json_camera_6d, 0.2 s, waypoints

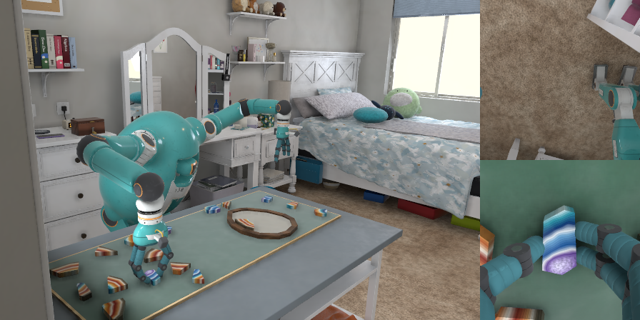R -226 293 1047, -2 97 24, -78 14 -61, 22, tips 0 -20 146, 12 18 147, -12 19 147. L 201 -19 1966, -2 97 25, -42 22 -88, 126, tips 0 75 145, 12 -74 147, -12 -74 147. Base. Camera 575, 2 -97 -25
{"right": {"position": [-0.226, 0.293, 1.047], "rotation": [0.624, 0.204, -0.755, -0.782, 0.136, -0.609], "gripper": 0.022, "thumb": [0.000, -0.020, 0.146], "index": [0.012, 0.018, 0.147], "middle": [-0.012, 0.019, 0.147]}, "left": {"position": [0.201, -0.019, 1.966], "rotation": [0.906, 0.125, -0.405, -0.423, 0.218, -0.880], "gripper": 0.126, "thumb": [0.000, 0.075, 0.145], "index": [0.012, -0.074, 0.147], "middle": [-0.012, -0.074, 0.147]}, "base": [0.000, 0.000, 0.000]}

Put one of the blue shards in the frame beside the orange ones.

{"right": {"position": [-0.222, 0.268, 1.045], "rotation": [0.610, 0.206, -0.765, -0.792, 0.132, -0.596], "gripper": 0.007, "thumb": [0.000, -0.008, 0.142], "index": [0.012, 0.010, 0.144], "middle": [-0.012, 0.009, 0.144]}, "left": {"position": [0.201, -0.019, 1.966], "rotation": [0.906, 0.125, -0.405, -0.423, 0.218, -0.879], "gripper": 0.126, "thumb": [0.000, 0.075, 0.145], "index": [0.012, -0.074, 0.147], "middle": [-0.012, -0.074, 0.147]}, "base": [0.000, 0.000, 0.000]}
